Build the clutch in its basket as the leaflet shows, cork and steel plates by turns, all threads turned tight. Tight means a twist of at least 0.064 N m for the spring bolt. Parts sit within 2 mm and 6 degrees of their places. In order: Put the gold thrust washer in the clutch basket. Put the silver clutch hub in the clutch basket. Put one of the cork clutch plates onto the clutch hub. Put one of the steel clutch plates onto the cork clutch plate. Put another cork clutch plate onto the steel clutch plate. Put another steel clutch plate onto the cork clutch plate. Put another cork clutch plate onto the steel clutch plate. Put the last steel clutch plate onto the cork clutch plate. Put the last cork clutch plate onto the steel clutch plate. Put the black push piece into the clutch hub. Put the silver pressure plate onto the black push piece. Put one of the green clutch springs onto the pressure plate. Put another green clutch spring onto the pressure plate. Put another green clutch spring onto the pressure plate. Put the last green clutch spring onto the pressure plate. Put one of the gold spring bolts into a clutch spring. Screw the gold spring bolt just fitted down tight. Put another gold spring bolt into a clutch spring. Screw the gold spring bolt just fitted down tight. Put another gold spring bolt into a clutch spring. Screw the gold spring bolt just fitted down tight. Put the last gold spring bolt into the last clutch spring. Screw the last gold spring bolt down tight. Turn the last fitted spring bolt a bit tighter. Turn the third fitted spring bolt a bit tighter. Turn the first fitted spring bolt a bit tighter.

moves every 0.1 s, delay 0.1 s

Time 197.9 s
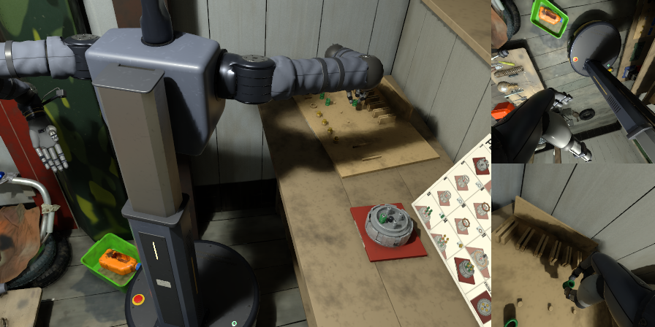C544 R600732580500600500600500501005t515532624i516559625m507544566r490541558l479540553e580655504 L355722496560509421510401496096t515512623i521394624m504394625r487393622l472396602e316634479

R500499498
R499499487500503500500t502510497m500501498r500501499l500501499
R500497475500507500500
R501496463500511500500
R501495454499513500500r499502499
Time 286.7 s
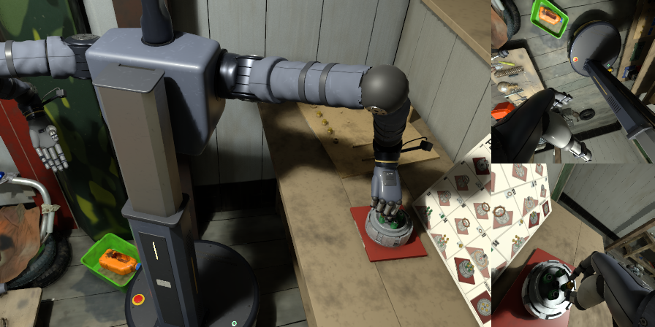C544 R595726441500600501516501401011t514529624i515564625m507545567r490541560l478540554e566615425 L355722496560509421510401496096t515512623i521394624m504394625r487393622l472396602e316634479

Ri500499500m500498505r501498504l501499505
Ri500499500m499499505
R501501500r500500502
R500500500500500500500t500503500i500497500m500501503r499501503l500500501
R500500500t500504500i500496500
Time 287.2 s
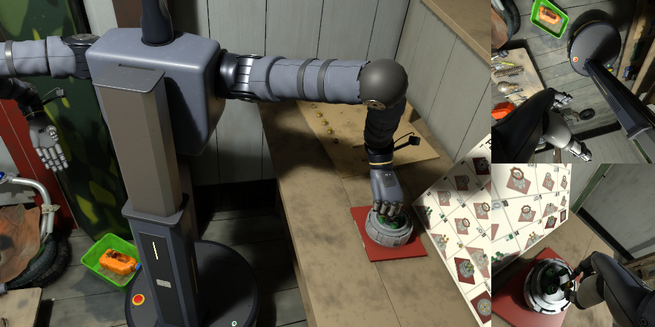C544 R595726441500600501525501403008t515530624i515564625m506543574r490540565l479539559e565614425 L355722496560509421510401496096t515512623i521394624m504394625r487393622l472396602e316634479

Ri500496500
Rt500503500i500496500
R500500499500499500500t500499500i500496500e498501497
hold
Rt501507498i501495498m500500499r500500499
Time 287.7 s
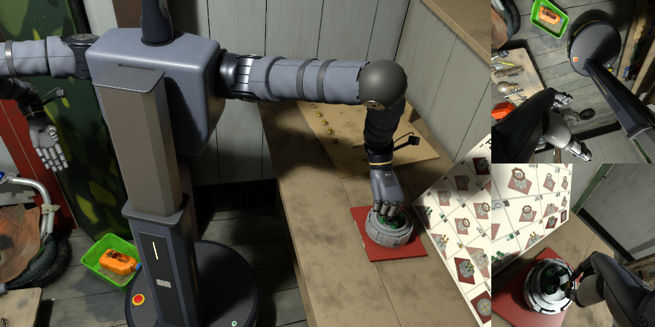C544 R595726441500600501526501403004t515532624i516559626m507544575r490540566l479539559e565614424 L355722496560509421510401496096t515512623i521394624m504394625r487393622l472396602e316634479

Rt501509498i501495498m500500497r500500497l500501498
R500500501500501500500t501509498
R500500500500509500500t501509498i501495499m500500497r500500497l501500498
R501500500500518500500i501493498m500500497r500500497l501500498
R501500500500522500500t501510497i501491497m500500497l500501498
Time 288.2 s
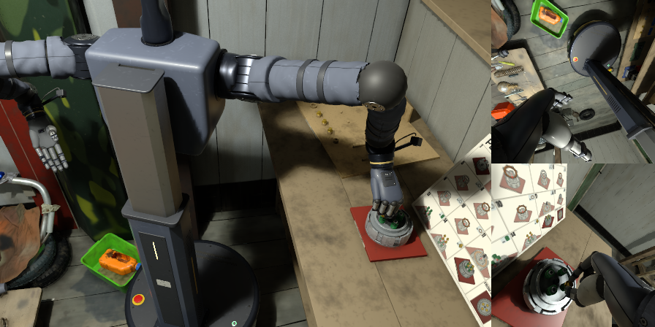C544 R595726441500600501516501401001t515534624i516557625m507544571r490540563l479539557e565614424 L355722496560509421510401496096t515512623i521394624m504394625r487393622l472396602e316634479

R500501500500522500500t502512497i502490497m500500497r500501498l500501498e504509500
R500501500500522500500t503513496i502489496m500500497r500501498l500501498
R500500500500521500500t503515496i502488496m500500497r500501498
R500500500500513500500t504516494r500501498l500500498
Rt505517494i502487495m500500498r500501498l500500498
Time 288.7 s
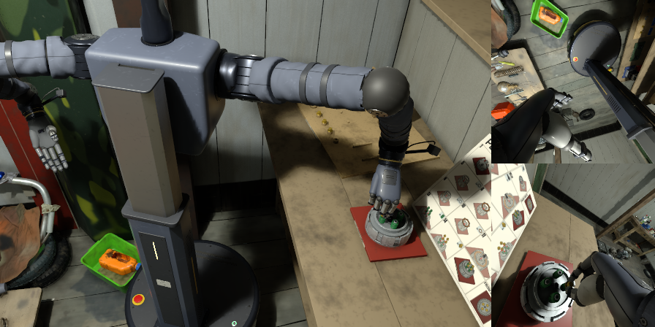C544 R595726441501600501476501403000t513535624i517556625m507544566r490541559l478541554e567618425 L355722496560509421510401496096t515512623i521394624m504394625r487393622l472396602e316634479

Rt505518494i502485494r500501498
hold
Rt504514495i501488495m500500499l500501499
R500501500500499500500t502505499i501496499l500501500
R500501500500496500500t500499500i500501500m500500501r500500501l500500501
R500500500500486500500t500498500i500503500m500500501l500499501
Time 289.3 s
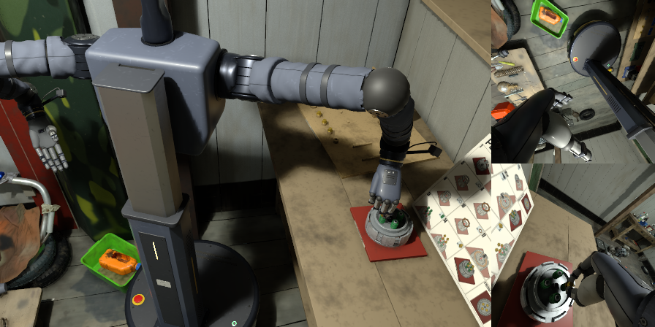C544 R595726441501600500476500403001t513534624i517557625m507544564r490542557l478542552e568618425 L355722496560509421510401496096t515512623i521394624m504394625r487393622l472396602e316634479

R501501500500475500500t500497500i500504500e495493497
R500501500500469500500t500497500i500504500
R500500500500470500500
R500499500500482500500t500498499
Rt501499500i499501500m500499503r500499502l501500502
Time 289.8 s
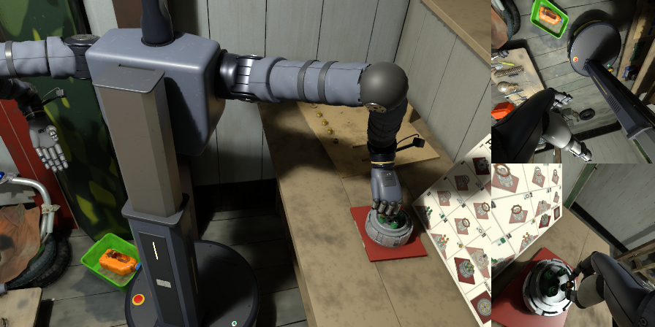C544 R595726441500600501523501403008t513530624i517562625m507544565r490542558l478541553e565614425 L355722496560509421510401496096t515512623i521394624m504394625r487393622l472396602e316634479

Ri499501500m500499505r500498503l501498503
Rt502500500i499501500m500500502r500498504l501498503
R500500499500501500500t502504500i500497500m499500506r500499506l501499505
R499500500500507500500t501505500i500496500
R499500500500514500500i500496500e502507498
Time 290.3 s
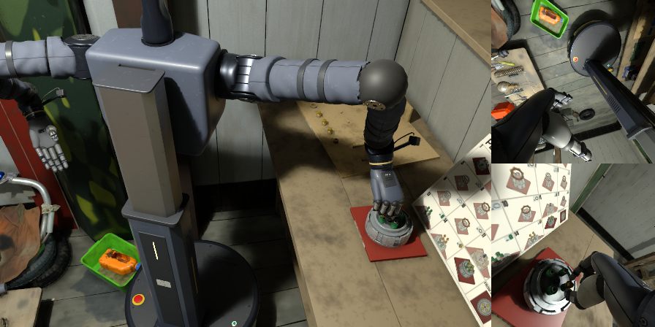C544 R595726440500600501522501403006t515531624i516561625m506543572r490540565l479539558e565614425 L355722496560509421510401496096t515512623i521394624m504394625r487393622l472396602e316634479

R500500500500520500500t500499500i500496500
R501500500500523500500t500498500i500496500
R501500500500516500500t500503499i500498499
R500500500500506500500t501509498i501494498m500500499r500500498l500500499
Rm500500497r500500497l500500498
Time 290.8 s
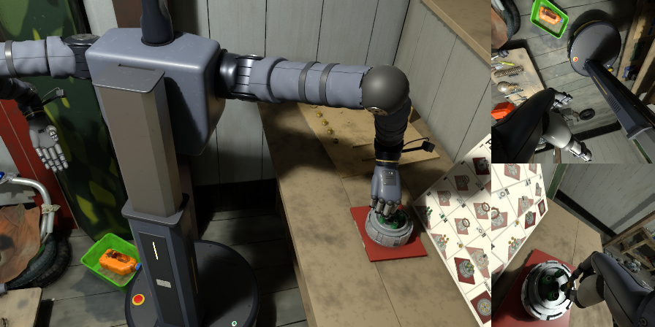C544 R595726440500600500491501400004t515532624i516557625m506543574r490540566l479539559e567617425 L355722496560509421510401496096t515512623i521394624m504394625r487393622l472396602e316634479

R499500500500502500500t501508498i501494498
R500500500500510500500t501509498i501492498m500500497r500500497l500501498
R500500500500518501500t501510497i501491497m500500497l501501498
R500500500500522501500t501512497i501490497m500500497r500501497l501501498e503508500
R500501500500523500500t503513496i502489496m500500497l500501498
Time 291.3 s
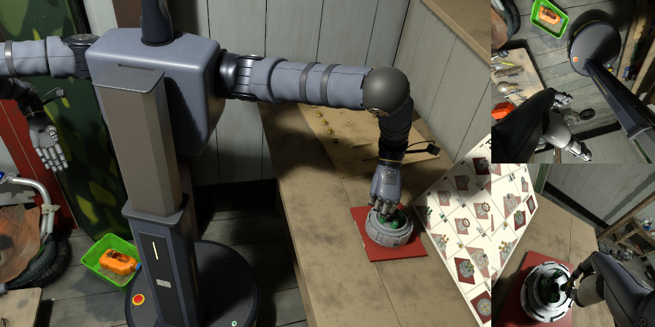C544 R595726440500600500476500403001t514534624i516556625m506544570r490540562l479540556e568618426 L355722496560509421510401496096t515512623i521394624m504394625r487393622l472396602e316634479

R499501500500522500500t504515496i502488495m500500497r500501498l500500498
R499500501500522500500
R500500501500523500500t505517495i502487495m500501498r500501498l500501498
R500501501501523500500t506517494m500501498l500501498e500507497
R499501501501522500500t505511497i501492498m500501497r499501498
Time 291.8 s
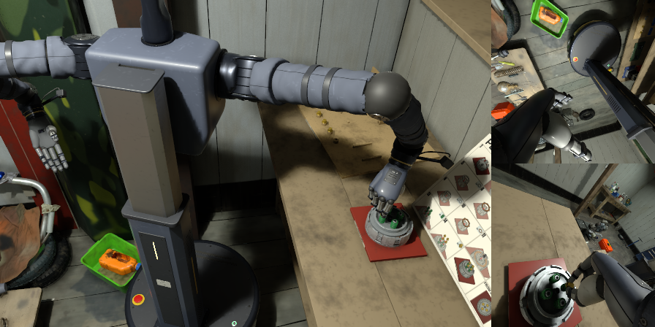C544 R595726440500600500433500426000t514535624i516555625m506545566r490542559l479541553e569622425 L355722496560509421510401496096t515512623i521394624m504394625r487393622l472396602e316634479

R499500501500521500500t502510497i501490497r499501498l500501499
R499500501500513500500t502512496i501489496l500501499
Rt502515495i502487494
Rt503517494i503485493
hold
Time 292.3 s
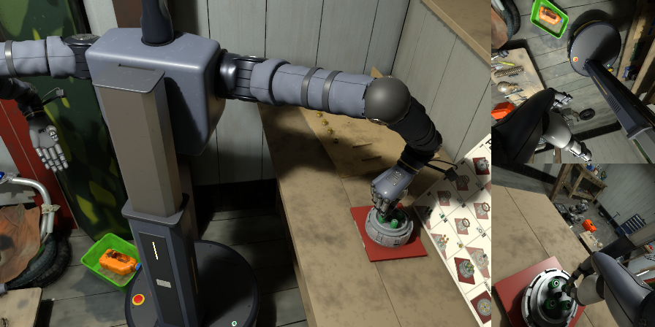C544 R595726440501600500417500444000t515536624i516555625m506545563r490543557l478542551e569623425 L355722496560509421510401496096t515512623i521394624m504394625r487393622l472396602e316634479

Rt502513496i501488496
Rt500504499i500496499
R500501501501494500500t499499500i499501500
R500501502500476500500t500498500i500502500
R500501501500457500500t500497500i499504500e498494500
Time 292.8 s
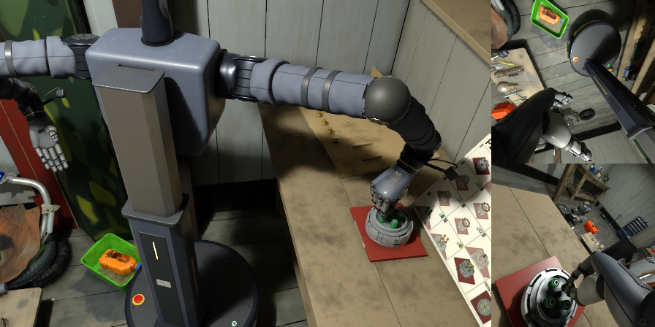C544 R595726440501600500427500432002t515534624i517556625m506545563r490543557l478542551e569622426 L355722496560509421510401496096t515512623i521394624m504394625r487393622l472396602e316634479

R500500501500448500500t499496500i499505500
R500500501500447500500t500496500i499506500m500498503r500500502l501498503
R500500500500447500500t500497500i499506500m500499504r500498506l500499503e492484497
R500499500500450499500t500499500i499503500m500499507l501498505
R500499500500469499500m500500506r500500502l500499503
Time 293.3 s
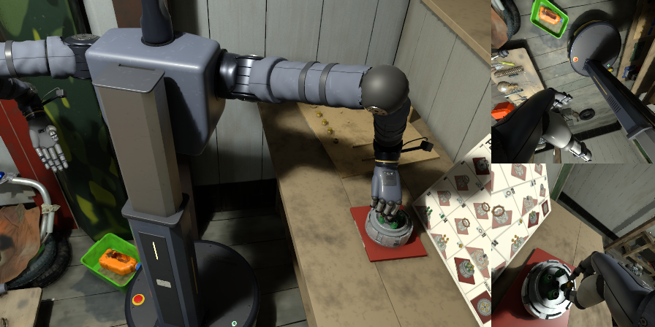C544 R595726441500600501507501400009t515529624i515564625m506544567r490541561l478541554e567617425 L355722496560509421510401496096t515512623i521394624m504394625r487393622l472396602e316634479

R499500501500490500500m500501504r500500502l500500503
Rm500500502r500500502l500500502
R501500500m500500502
R501500499500501500500t500504500i500497500m500500503r500499503l501499502
R500500500500507500500t500505500i500496500
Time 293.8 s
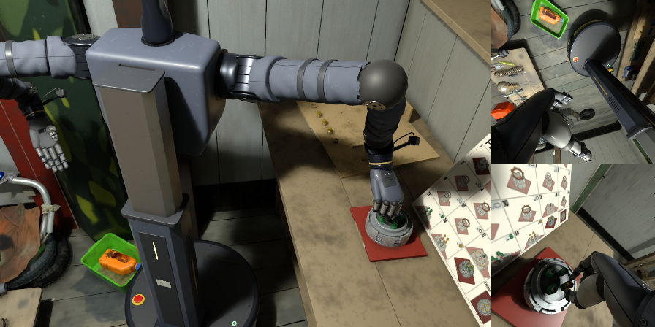C544 R595726441500600501524501403008t515530624i515564625m506543573r490541565l478539558e565614425 L355722496560509421510401496096t515512623i521394624m504394625r487393622l472396602e316634479

R499500500500514500500t500505500i500496500
R500500500500523500500t500499500i500496500e504509500
R500500500500528500500i500496500
R500500500500520500500i500495500
Rt500504499i500498499
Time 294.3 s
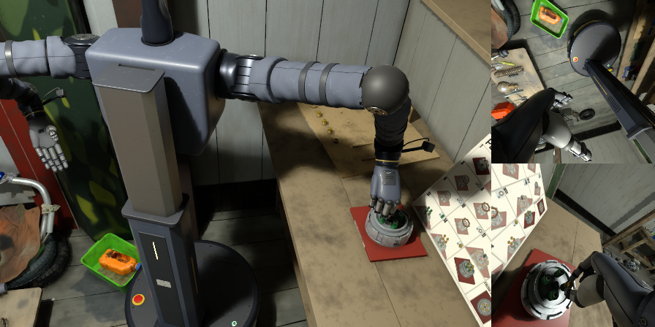C544 R595726440500600500486500401005t515531625i516558626m506544574r490540566l479539560e567618425 L355722496560509421510401496096t515512623i521394624m504394625r487393622l472396602e316634479

R500500501500502500500t501509498i501494498m500500498r500500498l500500499
R500500501500502500500m500500497r500500497l500500498
R500500500500509500500t500508498i501493498m500500497l501500497
R500500500500517500500t500508498i501492497m500500497r500501497
R500500500500520500500t501510498i501491497m500500497l501501498e502508499
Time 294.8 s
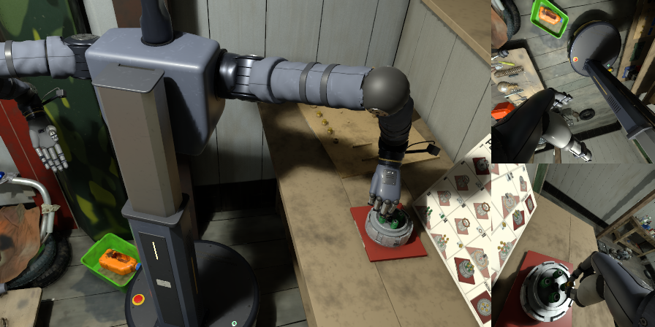C544 R595726441501600500475500403001t514534624i516557625m506544571r490540563l479539557e568618425 L355722496560509421510401496096t515512623i521394624m504394625r487393622l472396602e316634479

R500500500500521500500t503511497i502490497m500500497r500501498l500501498
R500500500500521500500t504512496i502489496m500500497r500501498
R500500500500521500500t504514496i502488496m500500497r500501497l500501498
R500501501501521500500t505515495i502487495
R500501501501521500500t506516495i502486495m500500498r500501498l500501498
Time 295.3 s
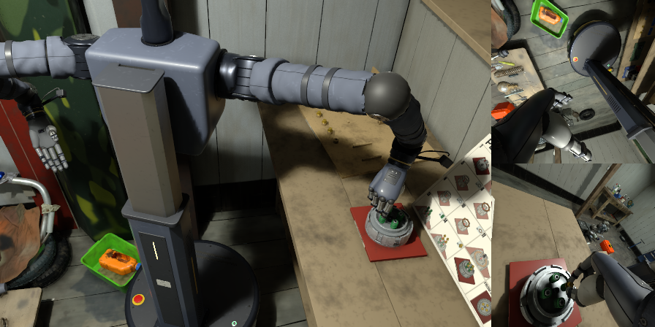C544 R595726441501600500439500421001t512534624i517556625m507544567r490542559l479541554e569621426 L355722496560509421510401496096t515512623i521394624m504394625r487393622l472396602e316634479

R499500501500522500500t508517494i502485494m500500498r500501498l500501498e500507497
R499500501500520501500t508519494m500501498r500501498
R500501501501512501500i502484493m500501498
Rt503517494r500500499l500500499
R499500502
